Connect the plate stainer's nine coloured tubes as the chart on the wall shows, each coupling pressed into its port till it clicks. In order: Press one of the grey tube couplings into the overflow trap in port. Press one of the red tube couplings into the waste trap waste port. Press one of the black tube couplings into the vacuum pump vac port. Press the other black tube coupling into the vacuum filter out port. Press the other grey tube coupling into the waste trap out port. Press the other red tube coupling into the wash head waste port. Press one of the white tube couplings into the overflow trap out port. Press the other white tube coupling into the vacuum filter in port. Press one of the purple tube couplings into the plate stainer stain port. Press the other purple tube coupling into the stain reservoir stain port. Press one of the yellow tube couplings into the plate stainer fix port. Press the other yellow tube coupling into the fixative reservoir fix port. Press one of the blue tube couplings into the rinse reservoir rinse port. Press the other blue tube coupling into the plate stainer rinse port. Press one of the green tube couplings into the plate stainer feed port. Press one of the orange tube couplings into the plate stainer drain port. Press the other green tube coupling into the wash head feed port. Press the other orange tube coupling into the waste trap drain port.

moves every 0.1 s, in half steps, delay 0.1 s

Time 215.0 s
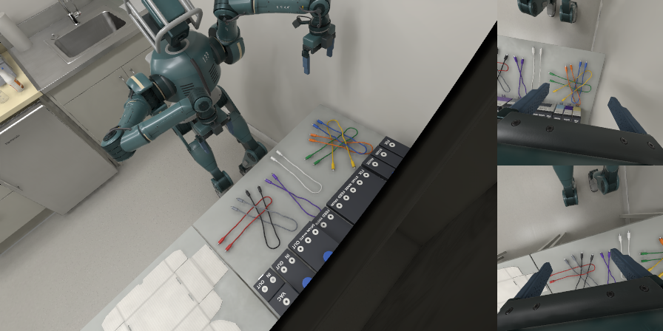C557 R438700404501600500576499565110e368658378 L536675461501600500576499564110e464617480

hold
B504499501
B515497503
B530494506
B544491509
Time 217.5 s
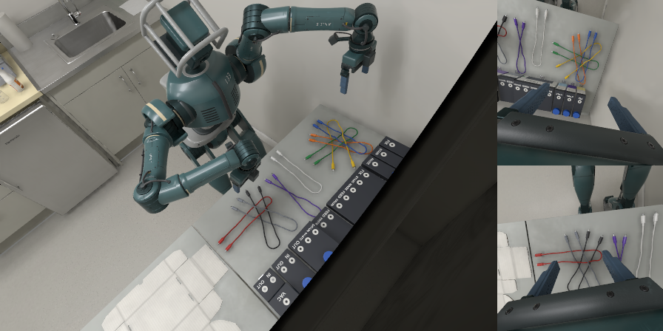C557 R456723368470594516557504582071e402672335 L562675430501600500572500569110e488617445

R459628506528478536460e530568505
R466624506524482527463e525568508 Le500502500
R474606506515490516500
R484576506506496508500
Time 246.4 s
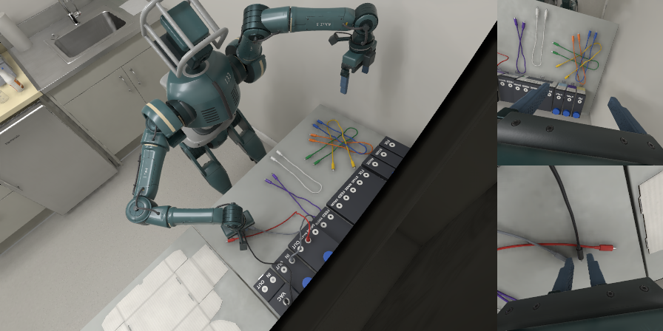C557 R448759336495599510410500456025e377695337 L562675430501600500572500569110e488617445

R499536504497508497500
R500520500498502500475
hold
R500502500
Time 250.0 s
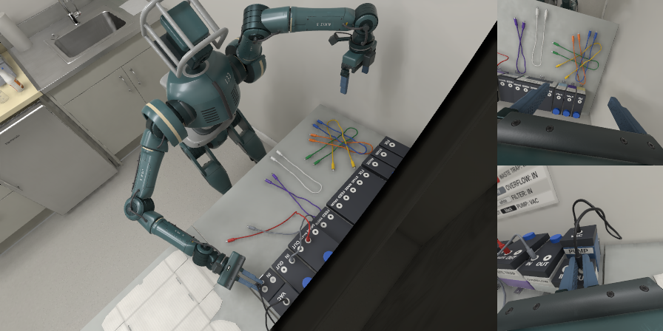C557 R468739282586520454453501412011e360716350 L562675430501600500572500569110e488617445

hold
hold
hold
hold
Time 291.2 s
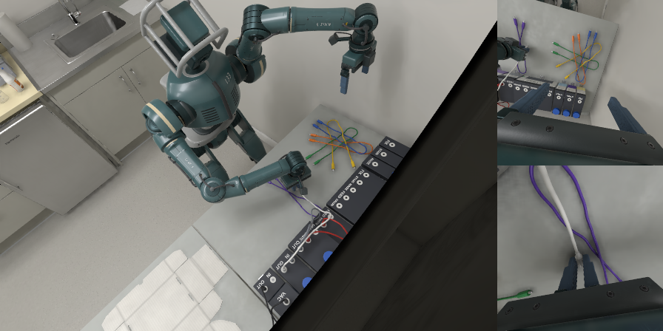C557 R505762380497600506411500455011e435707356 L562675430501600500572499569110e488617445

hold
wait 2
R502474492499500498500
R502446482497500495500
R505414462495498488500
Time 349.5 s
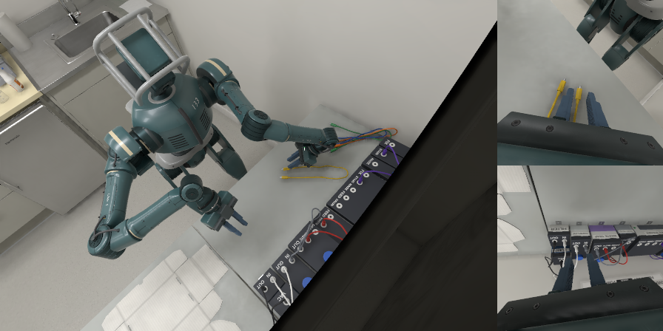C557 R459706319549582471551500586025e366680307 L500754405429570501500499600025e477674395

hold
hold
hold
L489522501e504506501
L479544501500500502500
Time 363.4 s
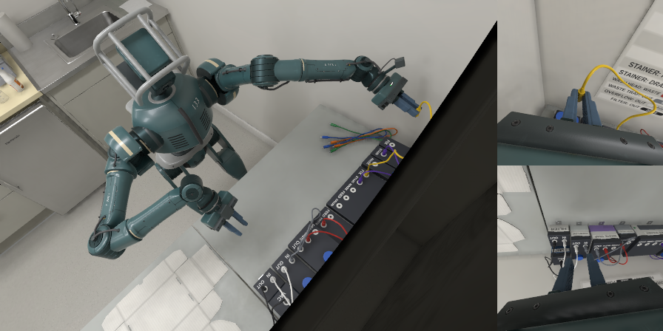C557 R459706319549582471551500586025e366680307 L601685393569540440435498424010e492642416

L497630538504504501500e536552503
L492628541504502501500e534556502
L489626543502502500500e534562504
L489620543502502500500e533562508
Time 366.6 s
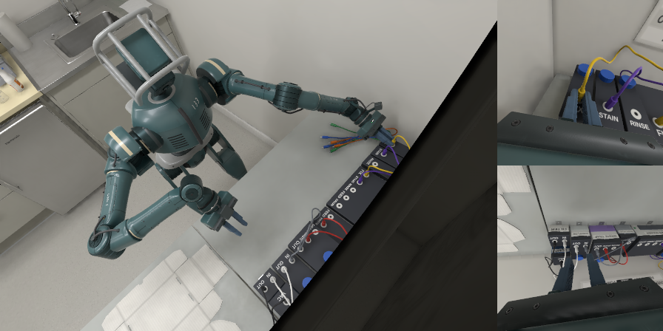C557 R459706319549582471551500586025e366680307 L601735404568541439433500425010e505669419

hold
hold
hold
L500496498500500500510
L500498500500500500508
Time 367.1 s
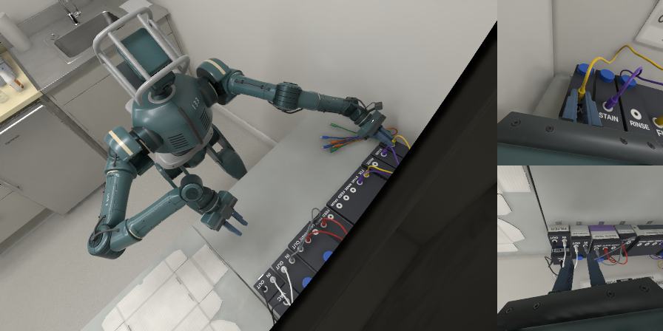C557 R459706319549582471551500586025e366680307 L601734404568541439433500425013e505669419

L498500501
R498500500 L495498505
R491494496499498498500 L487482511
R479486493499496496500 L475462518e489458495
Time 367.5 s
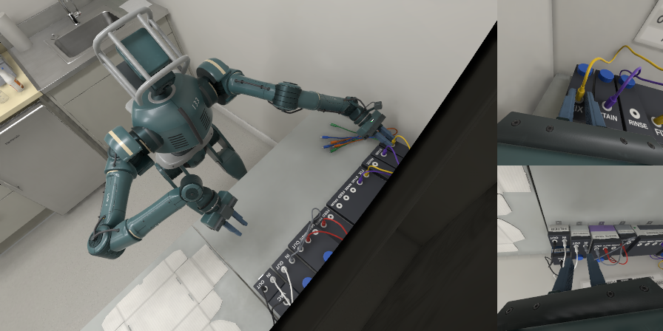C557 R459706318550582471551500586025e365680307 L600733405568541439433500425018e504667418

R466476489498492491500 L456434526e476432490
R458468485495490486500 L442414527503502503506e461416484
R452466484494488484500 L440406524512504509500e449410483
R454466484494486484500 L444408519519504515500e442412485
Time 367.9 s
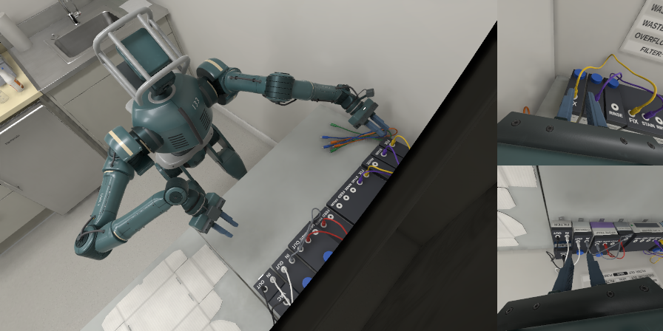C557 R451700316559576472545499590025e351679307 L589717411566545440432501426024e497651415

R457468483494486484500 L451418513524506518500e443424490
R459470483492486482500 L459426508526508521500
R458470485492488482500 L464432505526508521500
R458468485494488484500 L466432504526508521500
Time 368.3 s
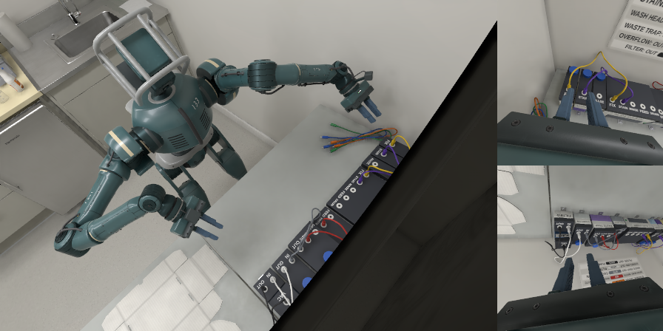C557 R442693312570566474535499594025e333679311 L580701413556563447429504430024e486638413

R459468483493488486500 L465432501527508523500
R459468483493490486500 L463428501529508526500
R464474487497492489500 L461420498531512526500
R474480489498496493500 L457412499534514529500
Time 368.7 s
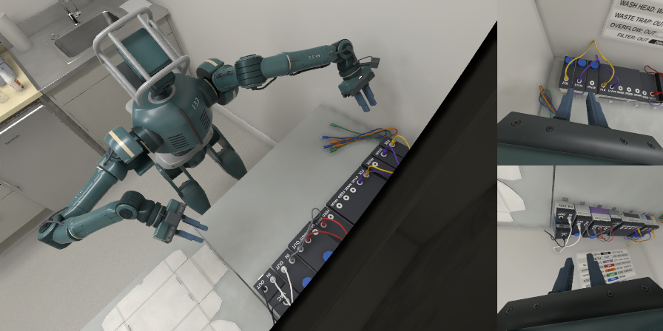C557 R433687309578558477528500596025e319678318 L572685413540581458423505436024e479633412

R487490495 L455408497535514534500
L455408497533512533500
L463422499527510525500
L471442499518506517500
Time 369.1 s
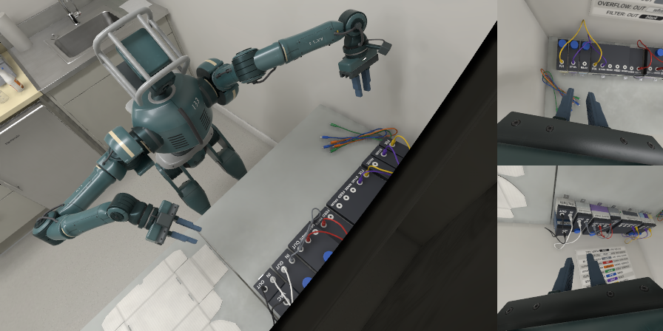C557 R431685309579557477528500596025e317677320 L563667412518595476417502444024e480630416

L484470498508504508500
L496490499
hold
hold
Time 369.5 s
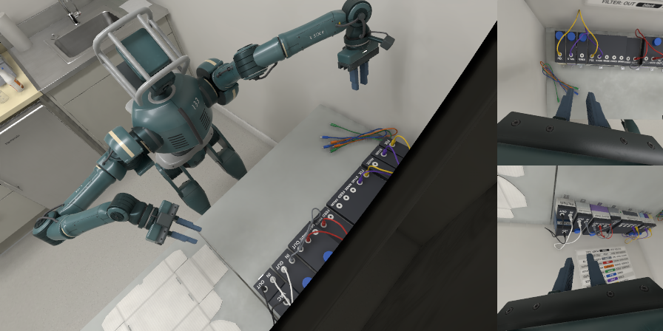C557 R431685309579557477528500596025e317677320 L561663412514597480416501445024e481629417

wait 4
L500500498
hold
L500500500500500502500
hold
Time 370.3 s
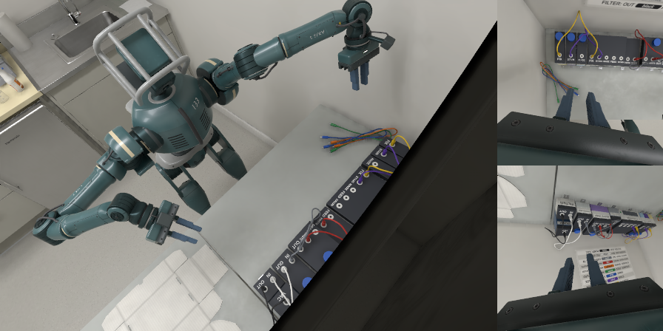C557 R431685309579557477528500596025e317677320 L561663412514597479416501445024e481629417

L502502500502502499500
L508502500508508494500e496496501
L518502502516518485500e494496500
L529502507527532476500e493496496
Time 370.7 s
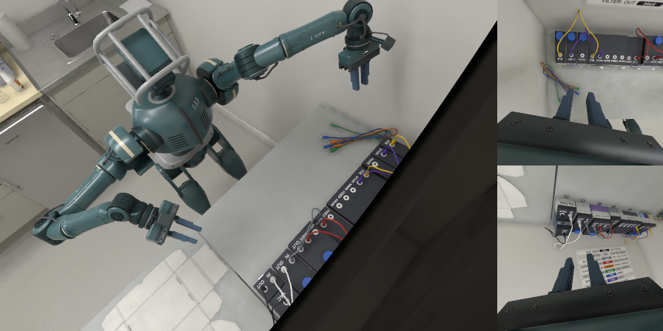C557 R431685309579557477528500596025e317677320 L562663412516597482414505448024e481629417

L542498506539546469500e487498493
L553486503553560462500e485496492
L563472495565572456500e482496491
L568454482572580452500e480498489
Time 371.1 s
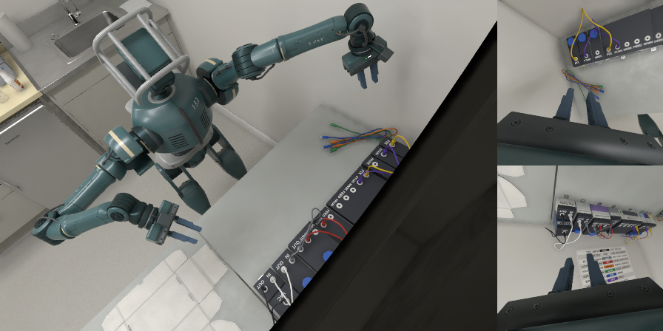C557 R431685309579557477528500596025e317677320 L572661413536593503408537488024e479628416

L568434466581586450500e478498488
L563418448584586451500e478498488
L553408427586584452500e478496488
L539406417583576455500e480496491
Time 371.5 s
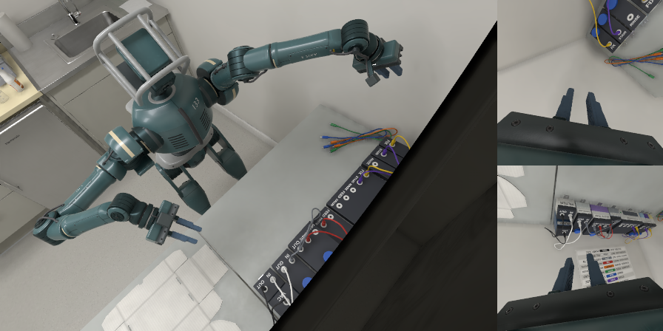C557 R431685309579557477528500596025e317677320 L585647405572567518440548564024e475628414

L524412413574564459500e482498491
L512426420562552466500e485498492
L504446435548538475500e489498495
L500466459529524483500
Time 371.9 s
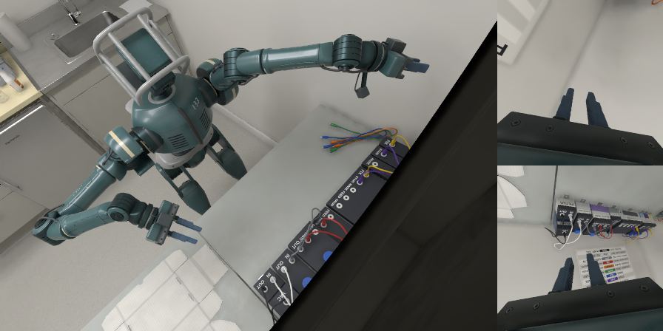C557 R431685309579557477528500596025e317677320 L590630388593537508486515598024e472627412

L499484481513510491500
hold
hold
hold
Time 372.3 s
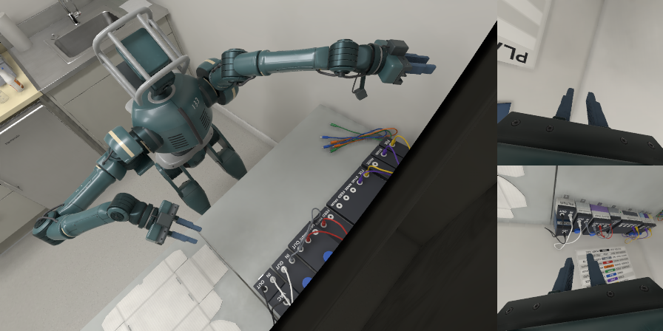C557 R431685309579557477528500596025e317677320 L590627384595531504493506600024e471627412

hold
hold
hold
L500500502
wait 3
L507500504501504494500
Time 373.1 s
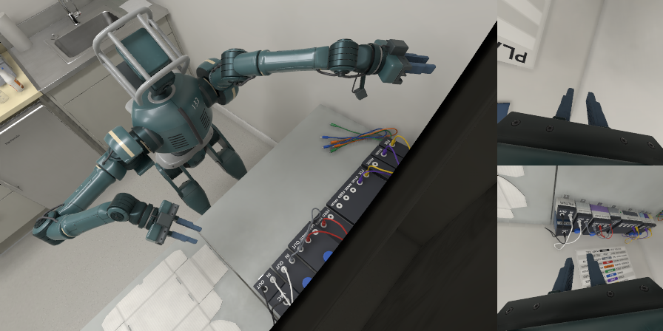C557 R431685309579557477528500596025e317677320 L589627384595531504493506600024e471627412

L515500508505510489500
L520500511511516482500
L522500512512520476500
L520500511513522472500
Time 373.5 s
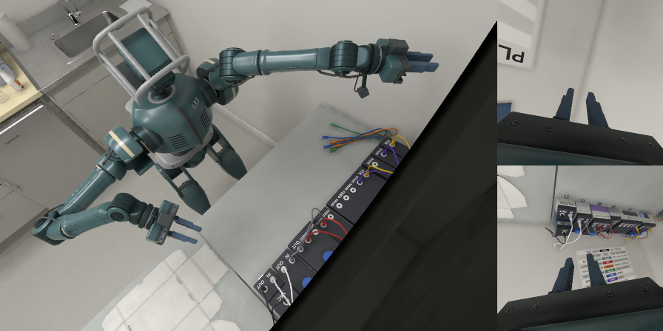C557 R431685309579557477528500596025e317677320 L593627386598519496504500600024e469626412

L520498511516522469500
L518498511517520467500
L518500509517520467500
L520498509515520465500
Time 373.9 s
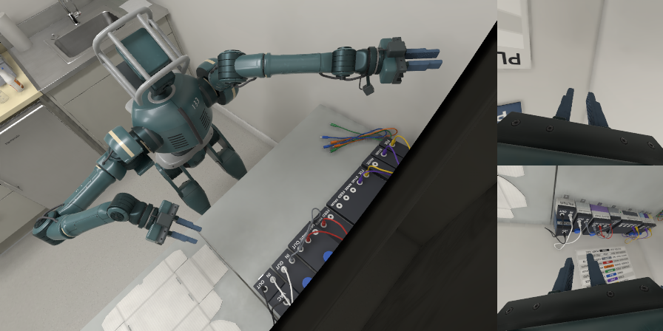C557 R431685309579557477528500596025e317677320 L597627388598498482517486597024e469628410

L522498512516518463500
L522498512517518459500
L520496509518518455500e548566481
L524498512519518449500e563570495
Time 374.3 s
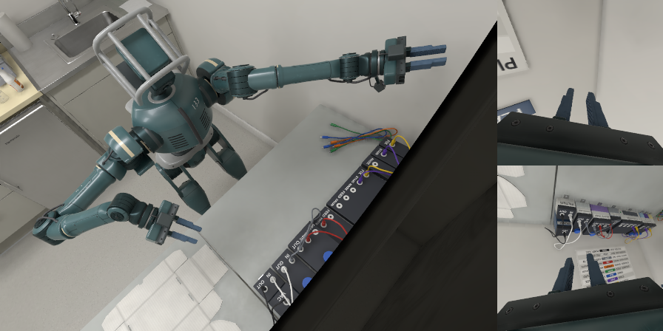C557 R431685309579557477528500596025e317677320 L602627391591474468523468592024e477640405

R500500500 L527498515518516447500e576572509
L529498518514512454500e576570517
L523498514509508465500e563562520
L513498507505506481500e538542514
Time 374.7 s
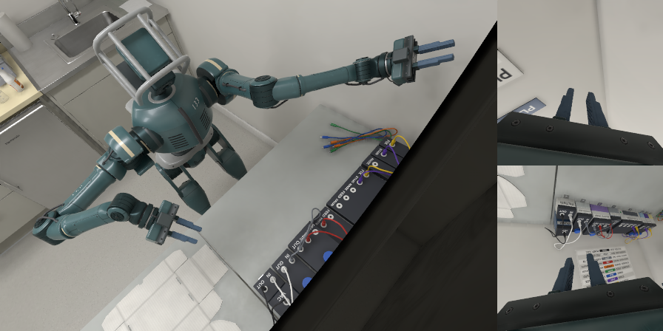C557 R431685309579557477528500596025e317677320 L607626394575451456518452586024e491653408

L503500503502502492500e515516506
L500498500
hold
hold
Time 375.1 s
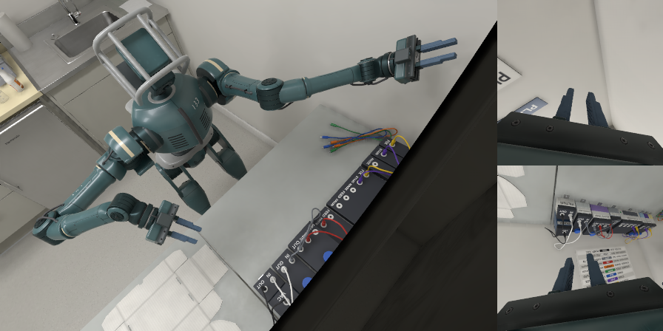C557 R431685309579557477528500596025e317677320 L607626394573449455517450585024e493656409

Le502524492
L500498502e505546489
Le507558489
Le510560494
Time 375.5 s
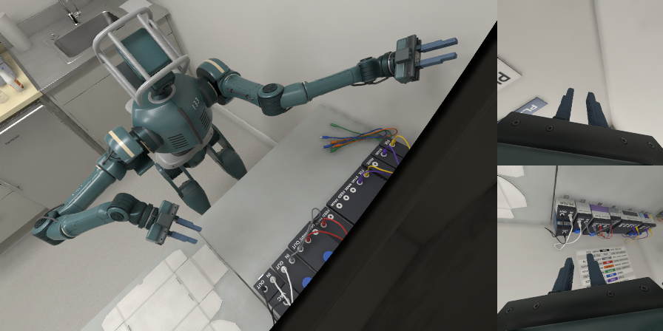C557 R431686309579557477528500596025e317677320 L608626394574449455518450585024e494663407

L500498500e511566499
Le514562503
L498498500e516562508
Le515560514
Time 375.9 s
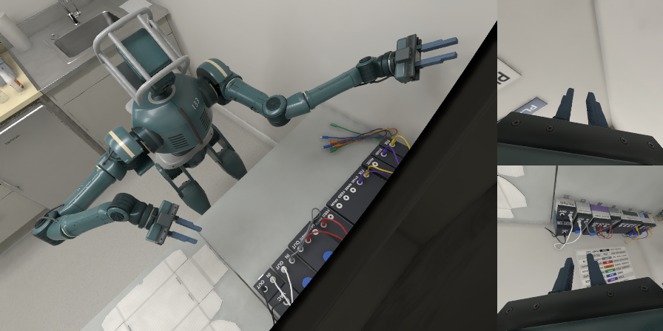C557 R431685309579557477528500596025e317677320 L608626394574449455518450585024e496676408

L500500500500500498500e519558521
Le518552525
L500500500e519552530
Le520550534
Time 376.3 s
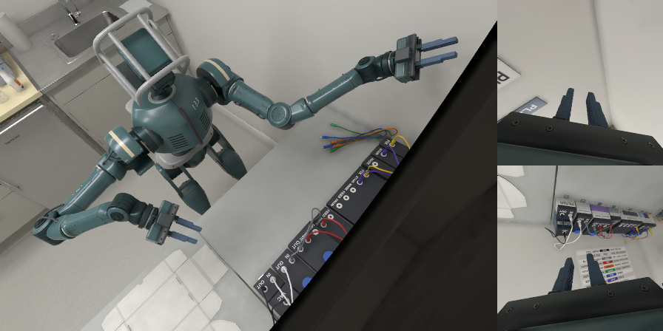C557 R431685309579557477528500596025e317677320 L608626394574449455517450585024e500687413

L498500500e521548538
L498500500e521542540
Le524536545
L498498500e525532550
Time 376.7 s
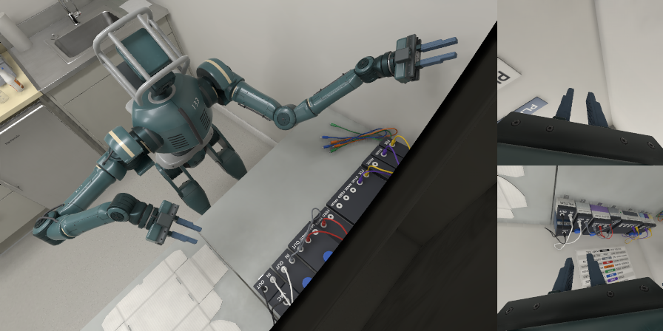C557 R431685309579557477528500596025e317677320 L608626394574449455517450585024e505696421

Le524528551
Le518518542
L500500500
hold
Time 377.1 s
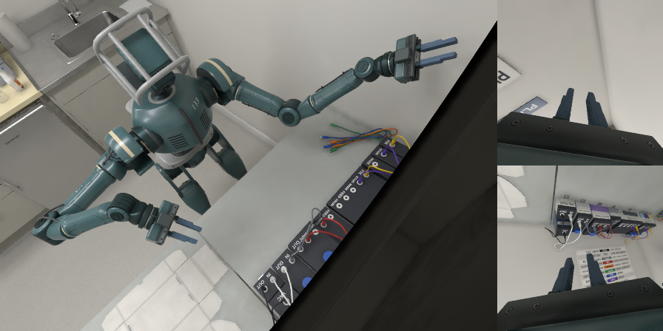C557 R431685309579557477528500596025e317677320 L608626394574449455517450585024e508700429

hold
hold
L502520490512502503500
L503544480527504509500
L496570483544508513500
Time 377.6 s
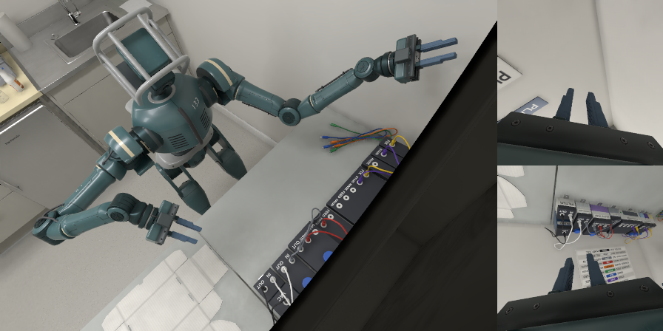C557 R431685309579557477528500596025e317677320 L608629393574453452519446582024e508701430

L483582494554510514500
L472590505561512513500e508534543
L466592514563514514500e510528550
L460594521564518514500e514522561
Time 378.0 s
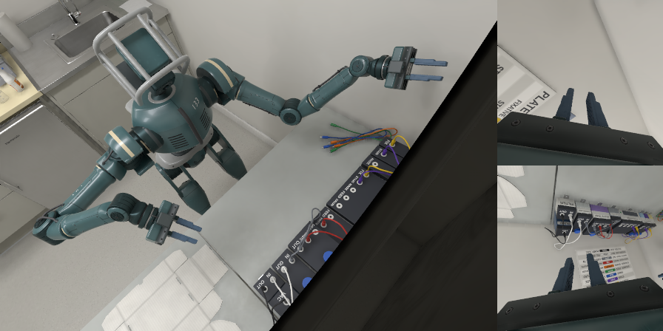C557 R431685309579557477528500596025e317677320 L604646392573483434530421554024e509707438

L454596526564522514500e514516567
R500500500 L449598530564524514500e514510566
L446598534564526514500e511504563
L446600536562530516500e510500558
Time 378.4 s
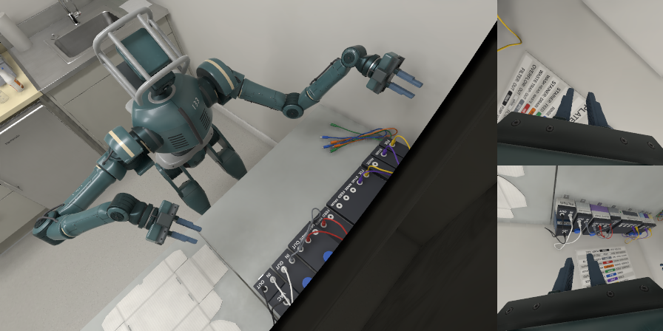C557 R431685309579557477528500596025e317677320 L594666398562523425544411509024e512710452

L443600539560532517500
L440600541559534519500
L440600543557536520500
L439602545554538522500e506490549
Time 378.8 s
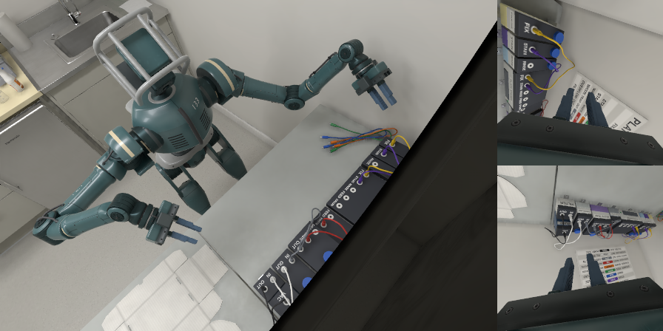C557 R431685309579557477528500596025e317677320 L582687407540561432551423461024e513710463

L439604545553540526500e505484561
L439604546548540529500e505476569
L438604548546542530500e504472565
L439606546542542531500e501476552
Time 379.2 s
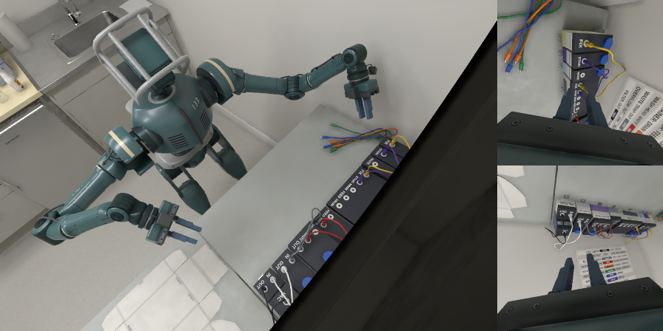C557 R431685309579557477528500596025e317677320 L569708416510587452546454424024e514706476

L439604545539540534500e500478539
L442606543534538535500e503476528
L444606542530536536500e501480519
L447610538523532533500e501488513
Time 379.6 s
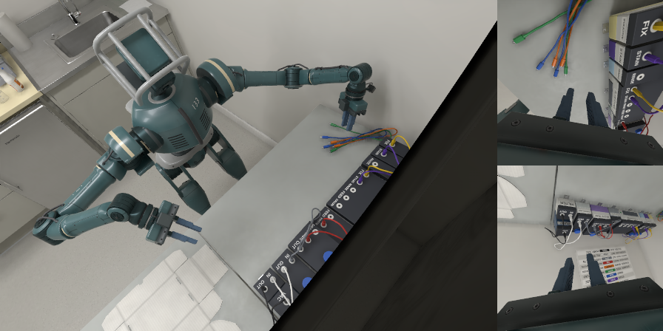C557 R431685309579557477528500596025e317677320 L557730425477595479528486405024e514701482

L452612533518524527500e498500508
L466596520510512517500e495510505
L481570510504504507500
L491538504
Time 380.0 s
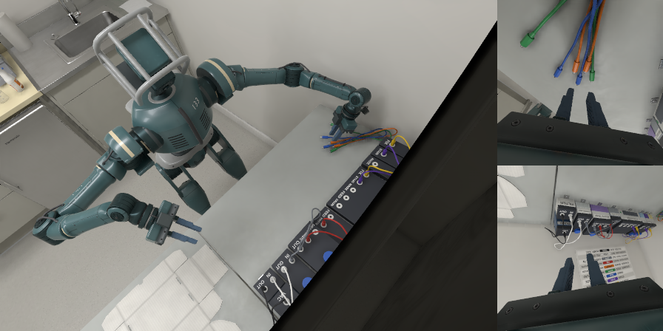C557 R431685309579557477528500596025e317677320 L548751431459591493515500401024e513703484

hold
hold
hold
hold
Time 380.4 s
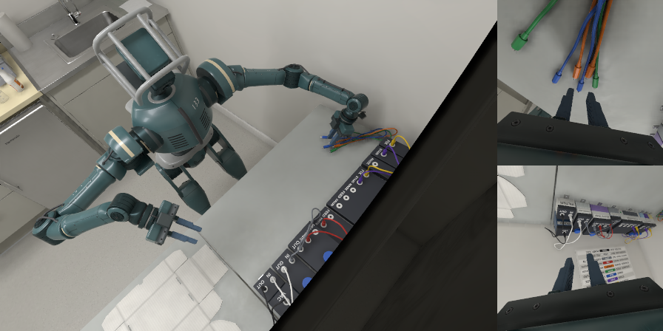C557 R431685309579557477528500596025e317677320 L547754431459591494515500401024e513703484

hold
L500500498
hold
L500500498
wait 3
L487520501499500504500
L475538502
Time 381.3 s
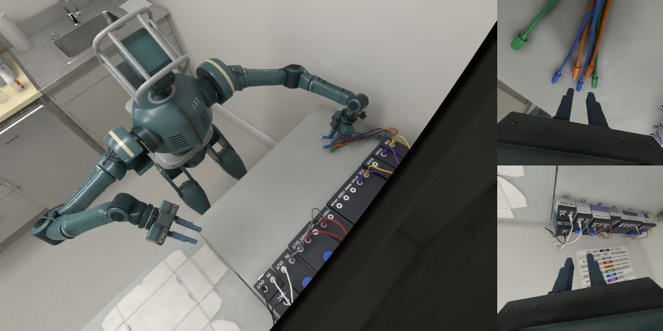C557 R431685309579557477528500596025e317677320 L547756431458591493515500401024e513704484

L477544500499500504500
L487536501
L496526499
L500514500
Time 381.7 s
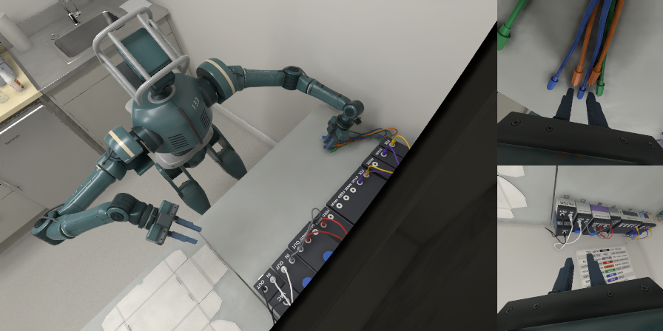C557 R431685309579557477528500596025e317677320 L543763431457590493515500401024e511707485

L500506500
hold
L500502500500500500475
hold
hold
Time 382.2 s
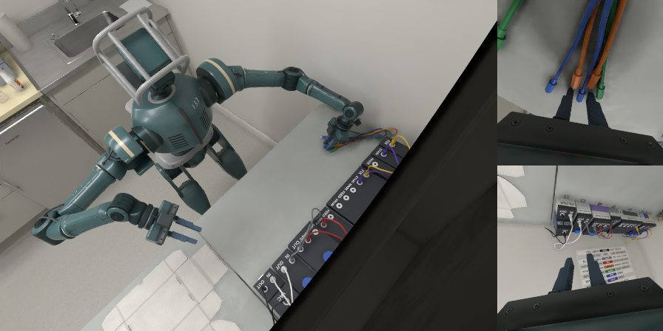C557 R431685309579557477528500596025e317677320 L543764431457590493515500401018e511707485

hold
hold
hold
hold
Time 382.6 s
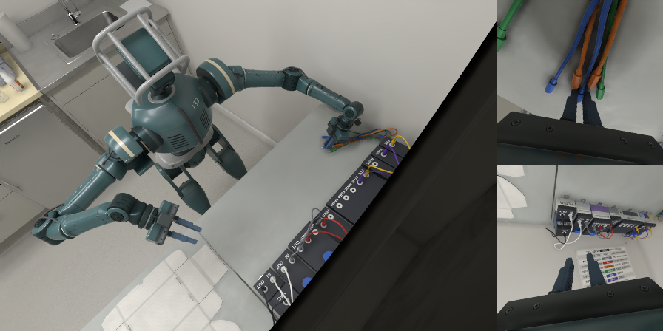C557 R431685309579557477528500596025e317677320 L543764431457590493515500401011e511707484

hold
L491494477
L479486451497502497500
L469474420495504495500
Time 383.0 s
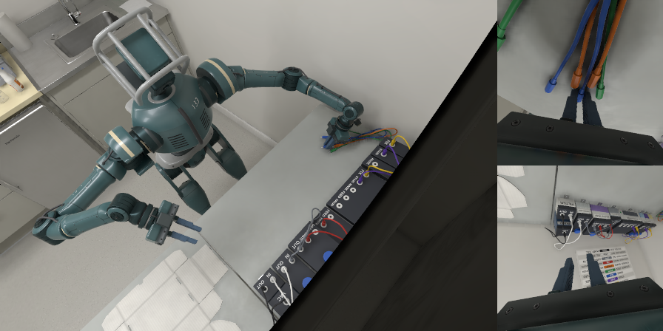C557 R431685309579557477528500596025e317677320 L542763428457590493515499401011e512707483

L459464401492504492500
L453458391488506491500
L448456394484510490500
L445452398483512487500
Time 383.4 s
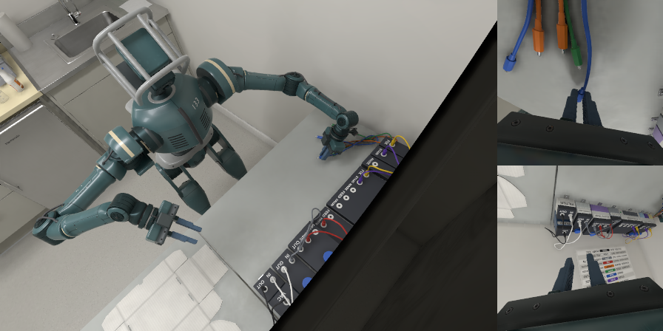C557 R431685309579557477528500596025e317677320 L534756408462592488511492401011e512709475

L443450399481512485500
L440446402478514480500
L436444410475518477500e504496468
L433438415472520470500
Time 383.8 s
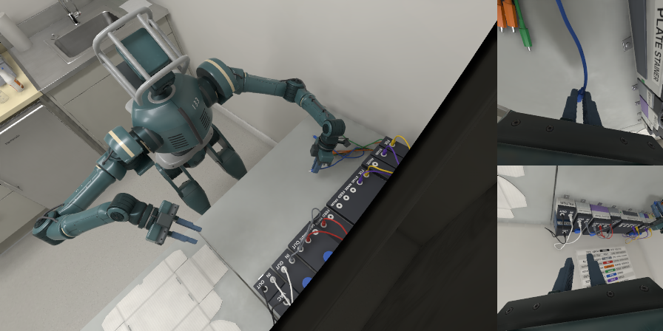C557 R431685309579557477528500596025e317677320 L522745387473594479499478403011e513710467

L431434423470522464500
L434432434468524457500
L440434450467524450500
L454438468470522445500
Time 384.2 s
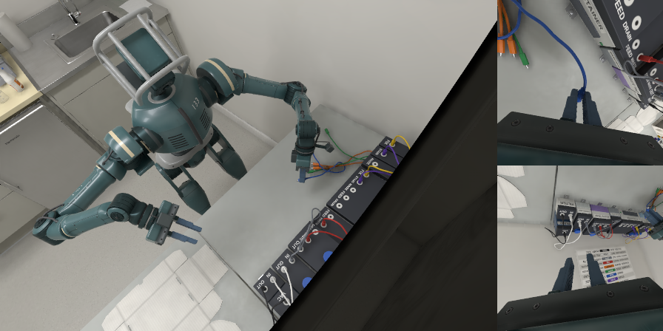C557 R431685309579557477528500596025e317677320 L508731372495592461474461411011e514709462

L468444482473520442500
L487452495478518439500
L502460507483514438500
L526466519485508436500
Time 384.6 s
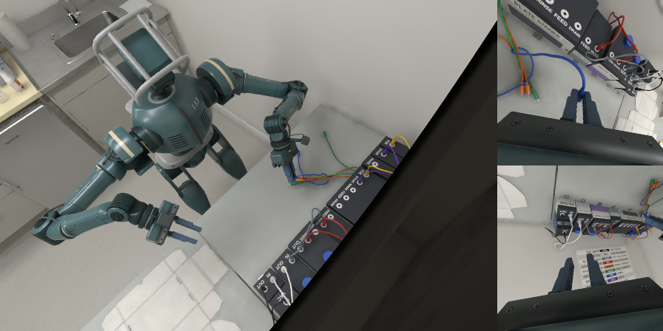C557 R431685309579557477528500596025e317677320 L503720368526579445446465424011e515706463

L549472527487504435500
L580484535491502438500
L603496540495498445500
L618508538497496462500
